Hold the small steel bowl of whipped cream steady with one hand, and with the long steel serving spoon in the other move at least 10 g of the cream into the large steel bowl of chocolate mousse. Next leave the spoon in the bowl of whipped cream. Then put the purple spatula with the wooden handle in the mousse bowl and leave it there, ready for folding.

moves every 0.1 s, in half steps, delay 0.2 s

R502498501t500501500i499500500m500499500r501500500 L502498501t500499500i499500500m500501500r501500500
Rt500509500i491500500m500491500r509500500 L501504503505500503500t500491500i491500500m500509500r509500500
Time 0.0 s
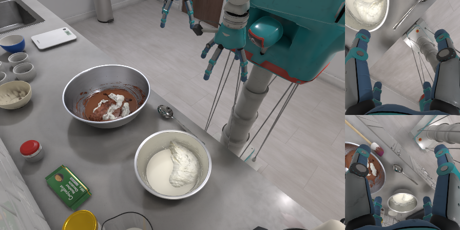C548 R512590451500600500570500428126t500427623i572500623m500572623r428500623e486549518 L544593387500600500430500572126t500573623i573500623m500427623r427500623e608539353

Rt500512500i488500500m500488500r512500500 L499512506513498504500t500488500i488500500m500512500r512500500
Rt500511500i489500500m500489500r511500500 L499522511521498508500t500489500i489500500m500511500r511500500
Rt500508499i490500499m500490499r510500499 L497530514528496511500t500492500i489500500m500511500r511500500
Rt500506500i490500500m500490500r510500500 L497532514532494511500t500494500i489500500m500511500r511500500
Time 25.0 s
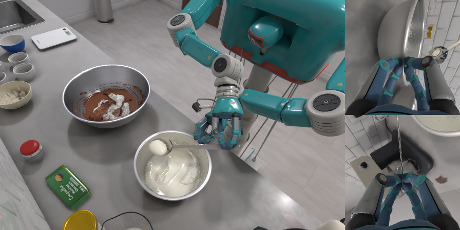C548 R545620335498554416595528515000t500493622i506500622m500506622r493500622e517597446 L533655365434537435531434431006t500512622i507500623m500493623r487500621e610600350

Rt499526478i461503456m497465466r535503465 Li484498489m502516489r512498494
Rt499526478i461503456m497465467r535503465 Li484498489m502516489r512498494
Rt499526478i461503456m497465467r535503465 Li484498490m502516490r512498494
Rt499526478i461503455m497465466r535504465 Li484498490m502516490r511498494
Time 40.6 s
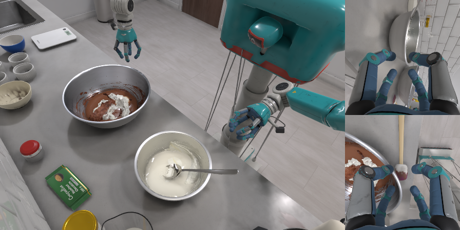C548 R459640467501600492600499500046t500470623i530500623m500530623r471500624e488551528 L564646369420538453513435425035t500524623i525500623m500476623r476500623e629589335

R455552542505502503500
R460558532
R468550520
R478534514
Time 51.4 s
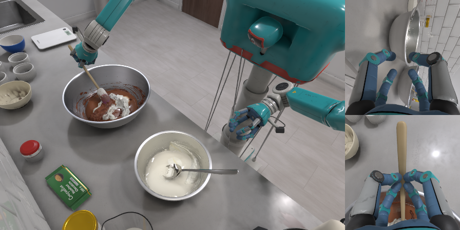C548 R412640450444577530583554516009t500489620i511500620m500511620r488500621e486566482 L564646369421538453513435425035t500524623i525500623m500476623r476500623e629589335

R502498501t500497500i503500499m500503499r497500499
Rt500491501i509500501m500509501r490500500
Rt500489502i512500502m500513502r487500501
R502494501t500491502i509500502m500510502r490500501
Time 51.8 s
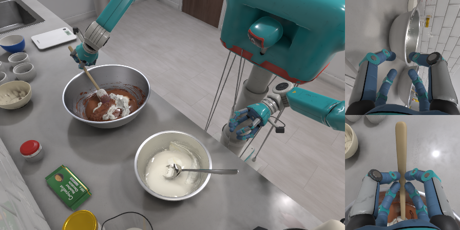C548 R412641450444577530583554516015t500486620i514500620m500514621r485500622e486566482 L564646369421538453513435425035t500524623i525500623m500476623r476500623e629589335

R510486498i506500502
R519474494t500498501m500502501r498500501
R524462492t500498501
R528454494
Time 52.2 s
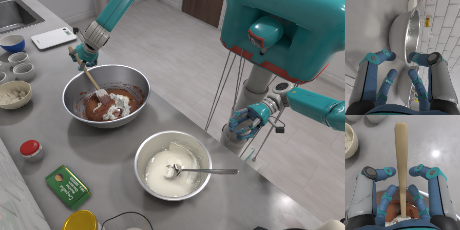C548 R413640450444577530583553516037t500475622i525500622m500526622r474500622e486565483 L564646369421538453513435425035t500524623i525500623m500476623r476500623e629589335

R528442507496500496500
R528428525493500492500
R527422536491500491500
R525428535491500491500
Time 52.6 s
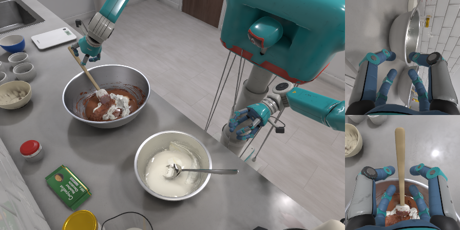C548 R418631449445578529583553516040t500473623i526500623m500526623r473500623e486556487 L564646369421538453513435425035t500524623i525500623m500476623r476500623e629589335

R517450524495500493500
R506478510
hold
hold
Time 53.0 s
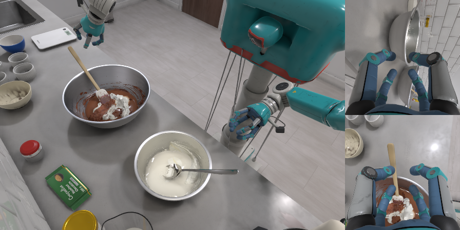C548 R423617456450583524586549513040t500473623i526500623m500526623r473500623e486546500 L564645369420538453513435425035t500524623i525500623m500476623r476500623e629589335

hold
hold
hold
hold
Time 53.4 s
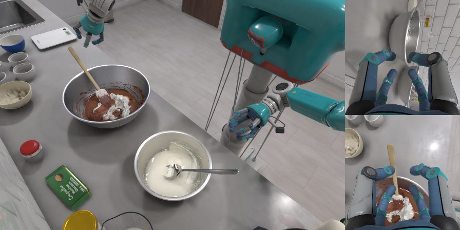C548 R423616456450583524587548513040t500473623i526500623m500526623r473500623e486545500 L564646369421538453513435425035t500524623i525500623m500476623r476500623e629589335

hold
hold
hold
hold
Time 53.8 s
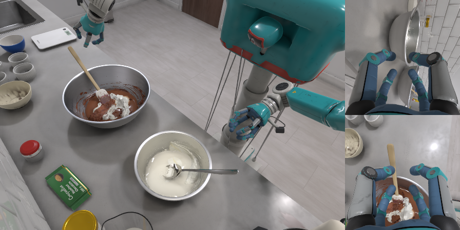C548 R423616456450583525587548513040t500473623i526500623m500526623r473500623e486545500 L564646369421538453513435425035t500524623i525500623m500476623r476500623e629589335

hold
hold
hold
hold
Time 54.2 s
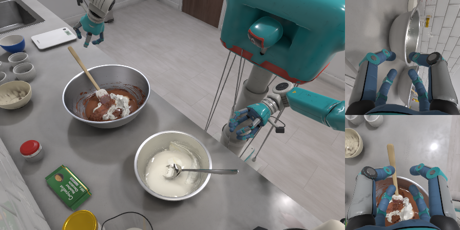C548 R423616456450583525587548513040t500473623i526500623m500526623r473500623e486545500 L564646369421538453513435425035t500524623i525500623m500476623r476500623e629589335

hold
hold
hold
hold
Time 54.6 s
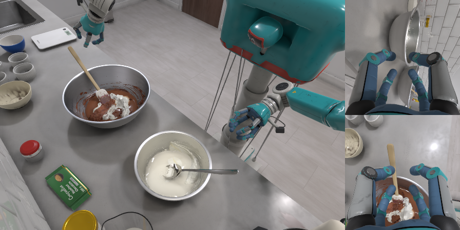C548 R423616456450583525587548513040t500473623i526500623m500526623r473500623e486545500 L564646369421538453513435425035t500524623i525500623m500476623r476500623e629589335

done
